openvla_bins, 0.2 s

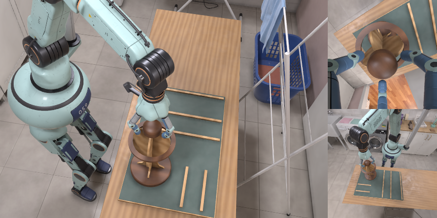R -35 51 973, -4 59 81, 92 -29 26, 74, tips 0 -45 147, 39 23 146, -39 23 146. Base. Camera 1977, 5 -59 -81

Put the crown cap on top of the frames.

125 114 114 128 128 128 134 128 128 128 128 128 128 128 128 128 128 128 128
